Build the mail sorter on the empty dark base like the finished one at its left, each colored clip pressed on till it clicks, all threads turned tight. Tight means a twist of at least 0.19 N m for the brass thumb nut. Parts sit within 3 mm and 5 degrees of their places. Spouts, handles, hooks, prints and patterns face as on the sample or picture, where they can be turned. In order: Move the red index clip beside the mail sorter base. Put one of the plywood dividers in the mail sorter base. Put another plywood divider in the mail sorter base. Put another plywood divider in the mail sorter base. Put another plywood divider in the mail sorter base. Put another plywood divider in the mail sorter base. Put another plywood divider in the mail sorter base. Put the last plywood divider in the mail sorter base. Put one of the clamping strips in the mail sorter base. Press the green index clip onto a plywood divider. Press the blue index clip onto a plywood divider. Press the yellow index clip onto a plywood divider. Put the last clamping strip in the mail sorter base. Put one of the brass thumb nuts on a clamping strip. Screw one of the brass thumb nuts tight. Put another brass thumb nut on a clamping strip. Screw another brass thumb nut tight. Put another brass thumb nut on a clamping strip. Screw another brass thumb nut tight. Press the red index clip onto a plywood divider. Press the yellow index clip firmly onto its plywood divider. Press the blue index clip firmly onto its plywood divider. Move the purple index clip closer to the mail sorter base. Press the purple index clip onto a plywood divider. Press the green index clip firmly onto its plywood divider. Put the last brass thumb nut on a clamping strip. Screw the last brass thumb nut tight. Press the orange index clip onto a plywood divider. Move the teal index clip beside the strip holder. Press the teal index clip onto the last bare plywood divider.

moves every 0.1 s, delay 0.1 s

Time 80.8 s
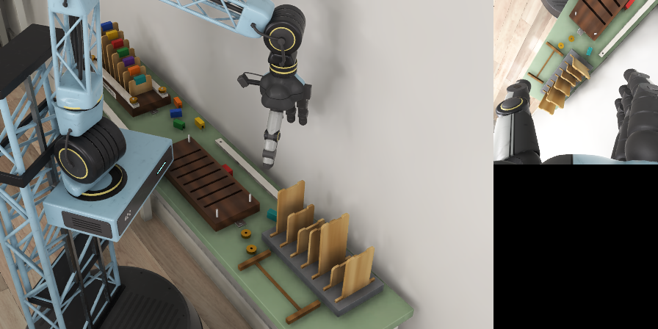C540 R523739560500600499532501595152t500408676i530590678m500590678r470590678e413641579

hold
R497500495
R493500488
R485500476
R477500464
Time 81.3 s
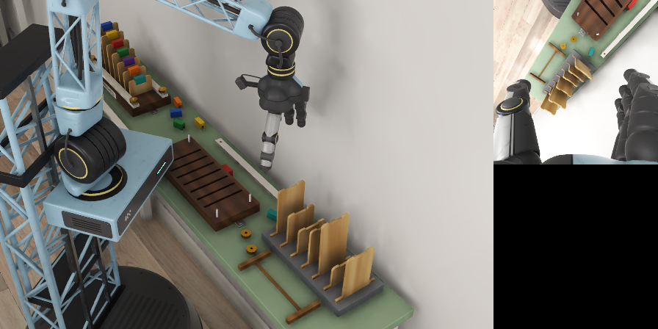C540 R521739556500600499532501595152t500408676i530590678m500590678r470590678e412641580

R471499454
R470499450
R469500449
R469500450
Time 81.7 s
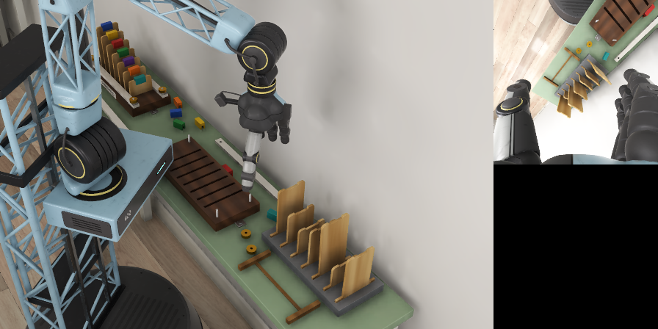C540 R509739538500600500532500595152t500408676i530590678m500590678r470590678e407641581

R469500449
R469500449
R469500449
R469500450
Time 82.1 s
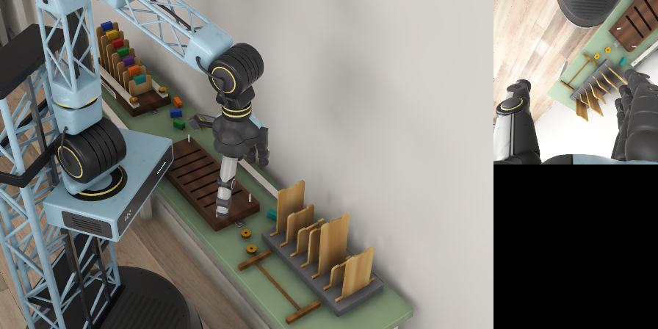C540 R495739515500600500532500595152t500408676i530590678m500590678r470590678e405641581

R470500450
R470501451
R475500459
R482500472
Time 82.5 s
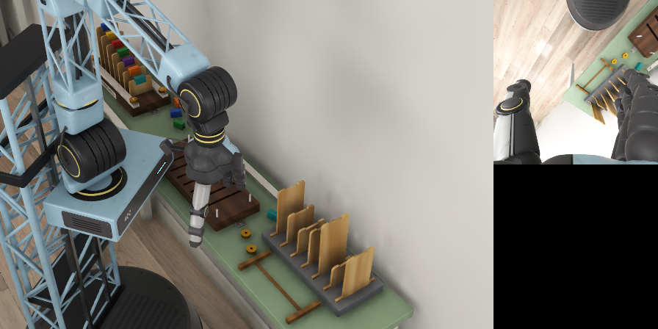C540 R484739497500600500532500595152t500408676i530590678m500590678r470590678e406641578

R491500485
hold
R500500499499500500500
hold
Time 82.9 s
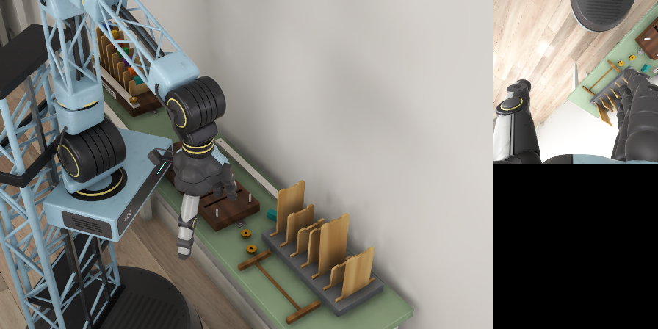C540 R481739491500600500532500595152t500408676i530590678m500590678r470590678e407641576

hold
hold
B500500502
B500500505
B500500508
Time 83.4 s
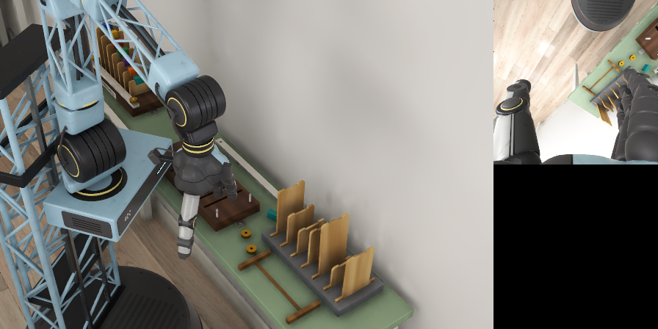C540 R481739492500600499532501595152t500408676i530590678m500590678r470590678e407641576

B500500510
B500500512
B500500514
B500500515
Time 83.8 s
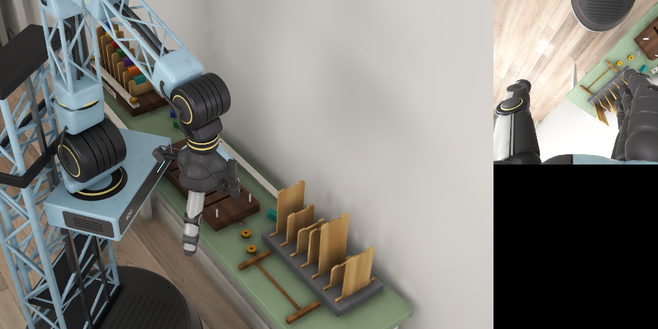C540 R483739494500600499530501596152t500408676i530590678m500590678r470590678e407641577

B500500517
B500500518
B500500518
B500500518
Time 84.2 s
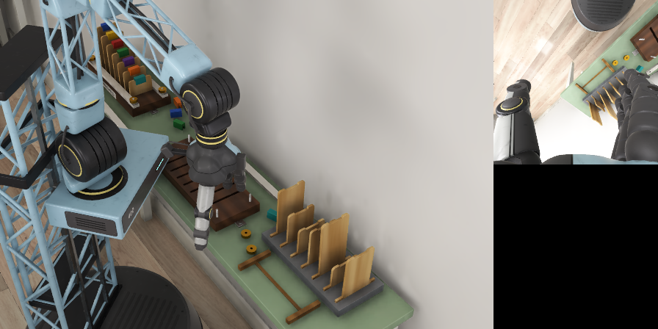C540 R488739499500600499524501597152t500408676i530590678m500590678r470590678e408641578

B500500518
B500500518
B500500516
B500500515
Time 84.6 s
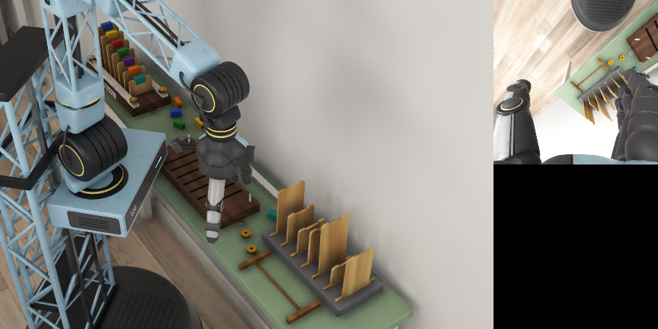C540 R492739504500600499520501598152t500408676i530590678m500590678r470590678e408641578

B500500514
B500500513
B500500510
B500500508
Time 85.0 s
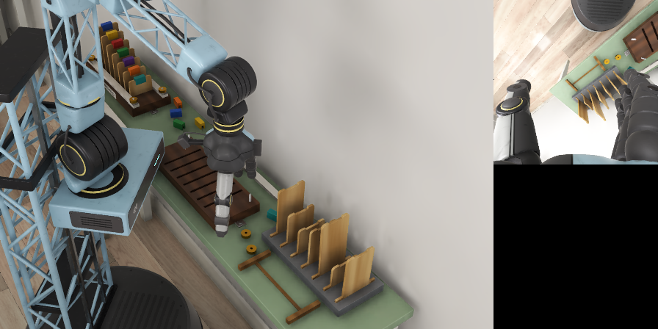C540 R495739508500600499516501599152t500408676i530590678m500590678r470590678e408641579

B500500505
B500500503
hold
hold
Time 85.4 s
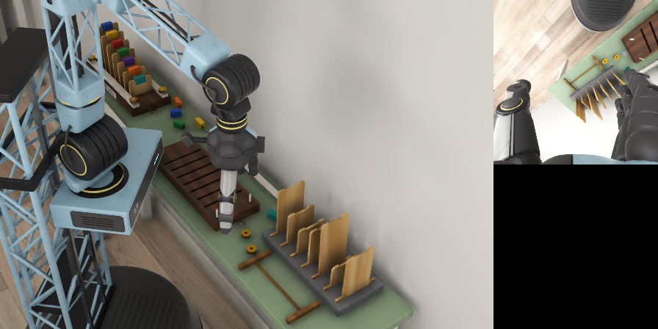C540 R496739510500600499514501599152t500408676i530590678m500590678r470590678e408641579

hold
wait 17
R500501500e501495499
Re502491498
Re503488498
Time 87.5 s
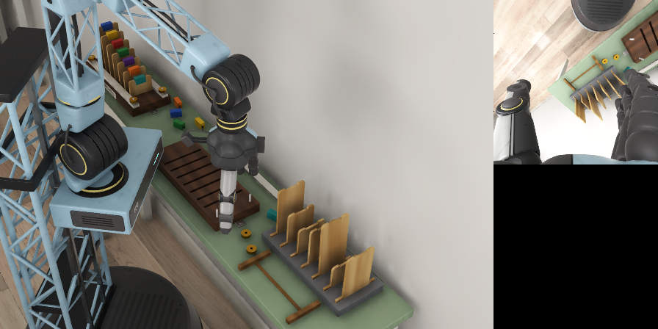C540 R496739510500600499515501599152t500408676i530590678m500590678r470590678e409639579

Re504487498
Re504484498
Re504482497
Re505481496
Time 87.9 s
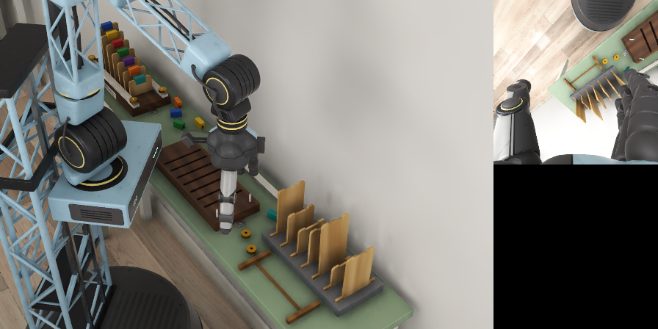C540 R496740510500600499515501599152t500408676i530590678m500590678r470590678e410633578

Re506480496
Re506479496
Re507479495
Re507479495
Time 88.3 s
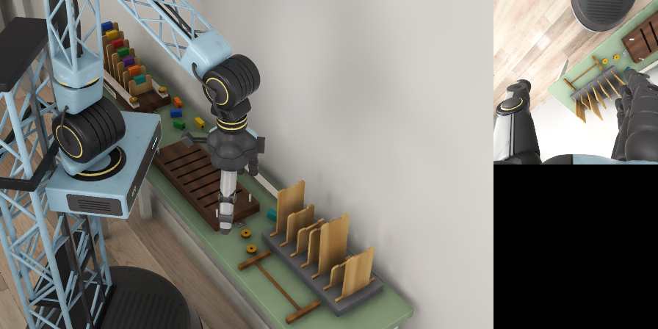C540 R496740509500600499514501599152t500408676i530590678m500590678r470590678e413625576

Re507479495
R499500500e507479495
Re508479495
Re509479494
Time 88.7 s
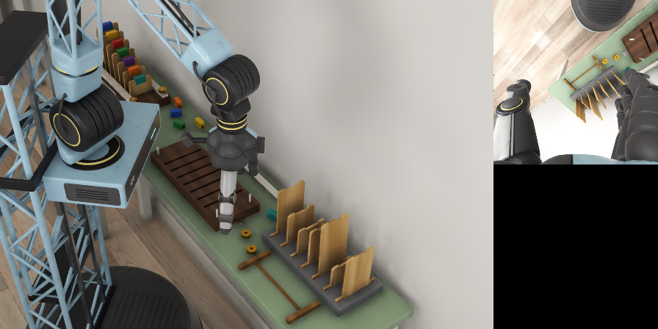C540 R496740510500600499514501599152t500408676i530590678m500590678r470590678e416618574

R500499500e509479494
Re509479493
Re509481494
Re508485495
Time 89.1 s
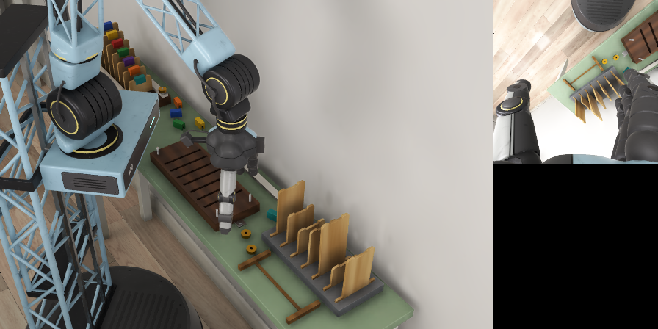C540 R496740510500600499514501599152t500408676i530590678m500590678r470590678e420608571

Re506488496
R500499500e504490497
Re503493498
hold
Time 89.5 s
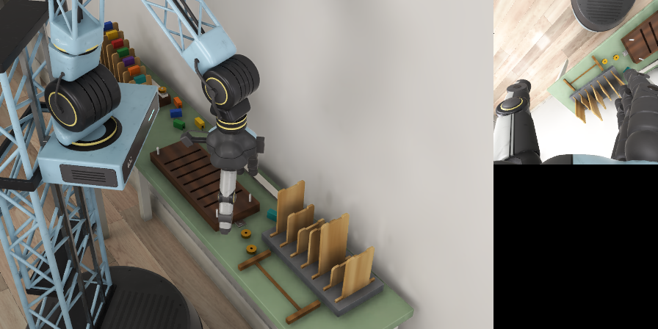C540 R496740510500600499514501599152t500408676i530590678m500590678r470590678e423604569

hold
hold
B500500502
B500500511
B500500525
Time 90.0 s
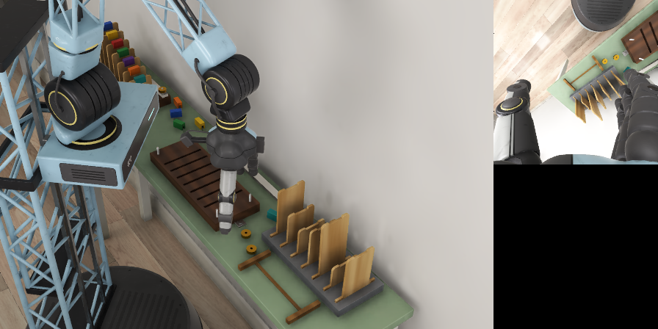C540 R496740510500600499514501599152t500408676i530590678m500590678r470590678e423604569

R500499501 B500500540
R500499502 B500500552
B500500561
R501500501 B500500568
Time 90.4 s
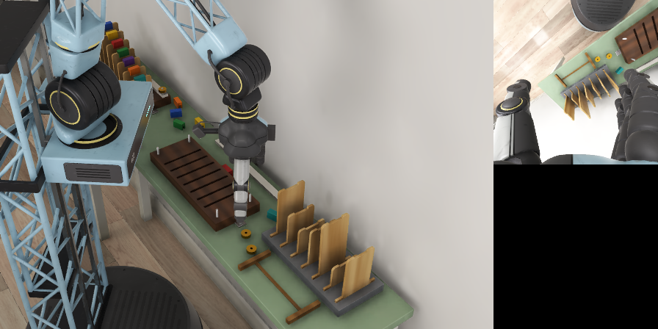C540 R503739521500600499504501600152t500408676i530590678m500590678r470590678e424604573

B500500573
B500500575
B500500573
B500500568
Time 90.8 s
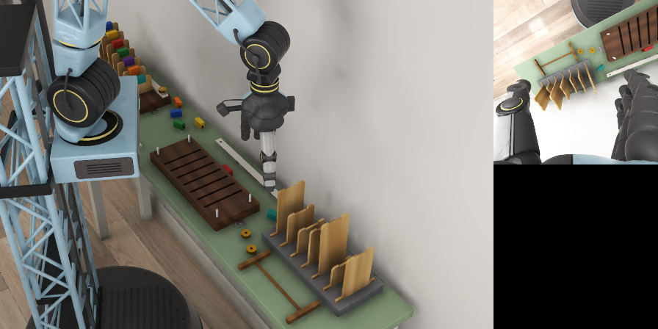C540 R514740545500600499484501599152t500408676i530590678m500590678r470590678e426604580

B500500560
B500500550
B500500537
B500500524
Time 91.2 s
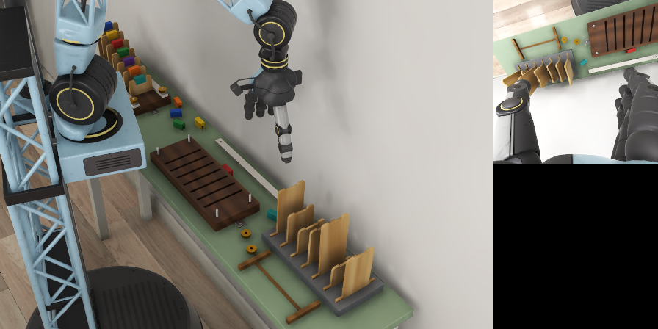C540 R519739567501600499467501594152t500408676i530590678m500590678r470590678e426604586

R500500499 B499500510
R500500498 B492500505
B480500506
B466500513
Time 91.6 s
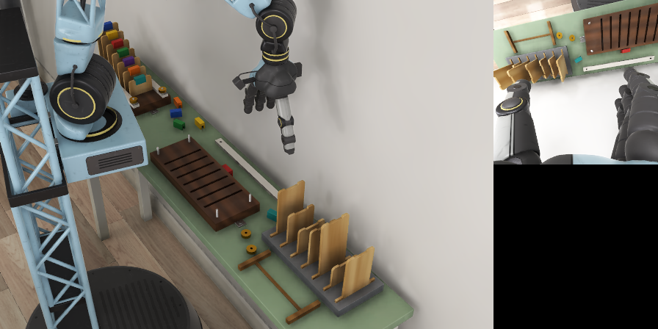C540 R519740573500600499463501593152t500408676i530590678m500590678r470590678e425604588

B454499518
B445499523
R499499500 B438499524
R499499500 B434499525
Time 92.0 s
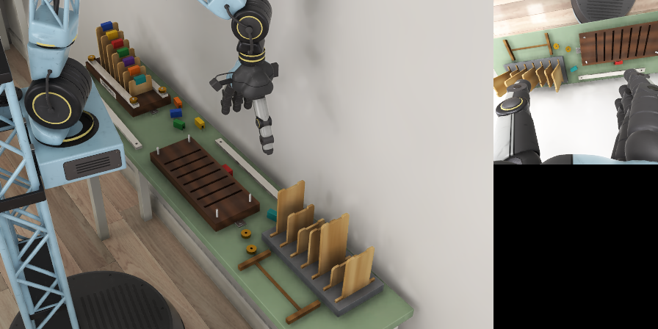C540 R500740572500600499458501591152t500408676i530590678m500590678r470590678e403604580

B433498527
B435498526
B440499523
B449499518
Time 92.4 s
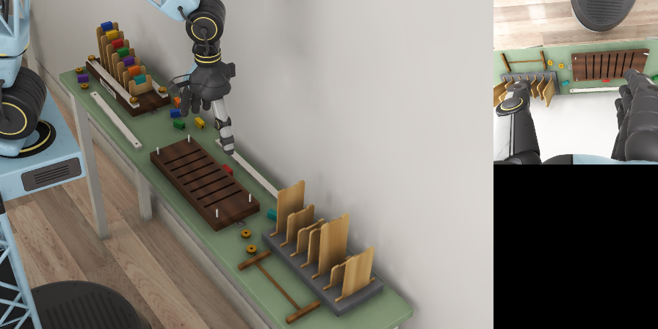C540 R479739570501600499452501588152t500408676i530590678m500590678r470590678e384604573

B460499516
B473499511
R501501500 B487500504
hold
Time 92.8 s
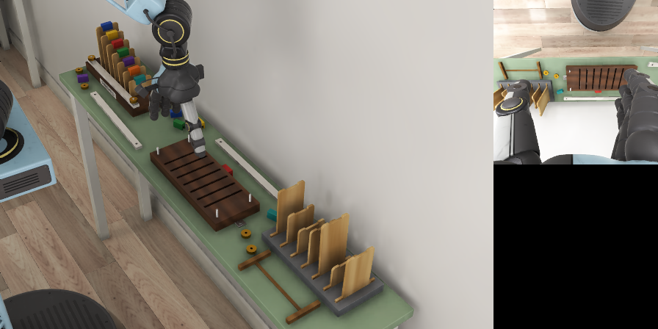C540 R464739567501600500448501585152t500408676i530590678m500590678r470590678e369604566

hold
hold
hold
Ri500501499r500501499
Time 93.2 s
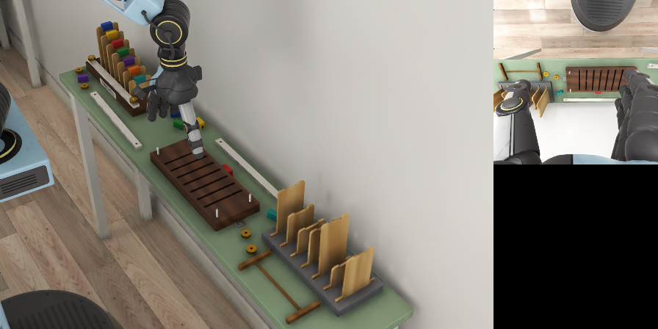C540 R463739567501600500448501585152t500408676i530590678m500590678r470590678e368604566

Ri500509496r500509496
Ri500517491r500517491
Ri500523487r500523487
Ri500519488r500519488
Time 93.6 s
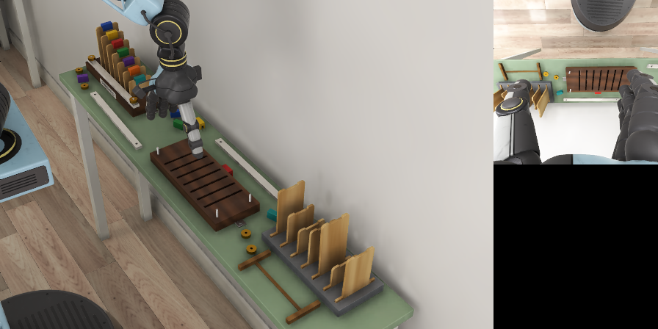C540 R463739567501600500448501585152t500408676i530601673m500590678r470601673e368604566

Ri500516489r500516489
Ri500510492r500510492
Ri500507495r500507495
Ri500505496r500505496
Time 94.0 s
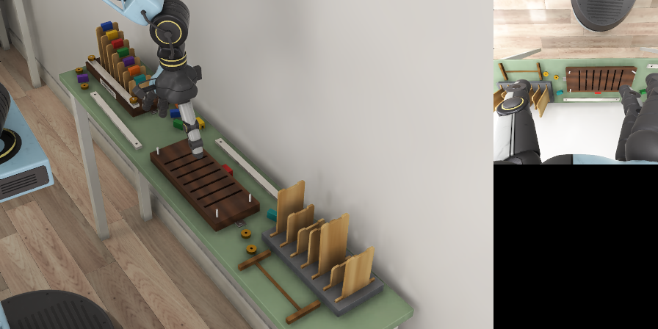C540 R463739567501600500448501585152t500407676i530619661m500590678r470619661e368604566

R500498500t500503500i500504497m500498500r500504497
R500493501t500506500m500494500
R501492503t500509500m500491500
R503500507501500501500t500510500m500490500
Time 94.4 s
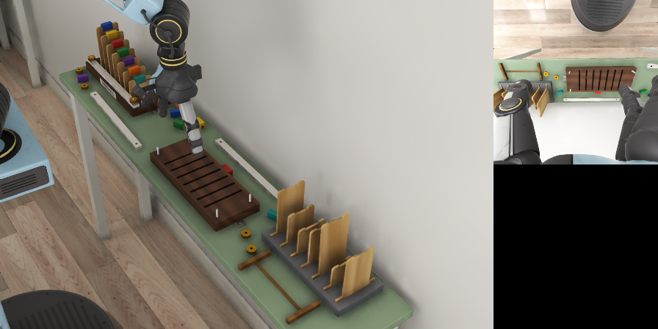C540 R463738567501600500448501585152t500410676i530624657m500588678r470624657e368603566

R505510511t500510499m500490499
R507516513501499502500t500509499m500489499
R506516513t500507500m500489500
R506517512501499501500t500506500m500489500
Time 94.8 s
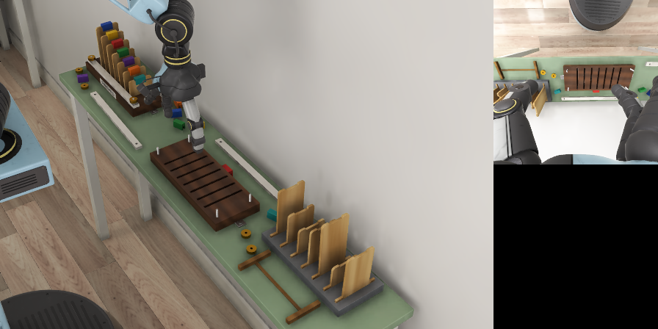C540 R465742571499600501447499585125t500423676i530625657m500572678r470625657e374605567

R506517513502499501500t500506500m500489500
R506517513502499502500t500507500m500489500
R506517513t500508500m500489500
R506517513501500501500t500508499m500489500
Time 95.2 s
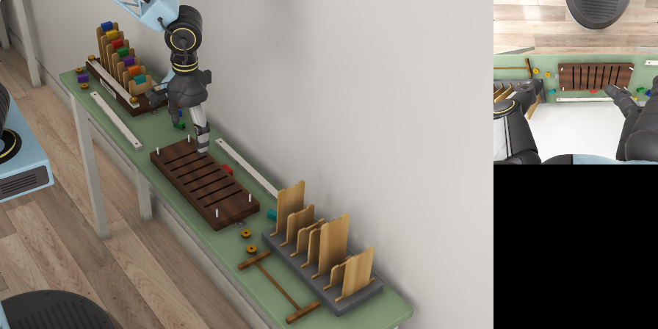C540 R467748576497600502446496584108t500429676i530625657m500561678r470625657e380606568

R506517514501500501500t500509499m500488499
R506516513501499501500t500509500m500488494
R506517513501499501500t500509500m500488489
R505517513502499501500t500509500m500489485
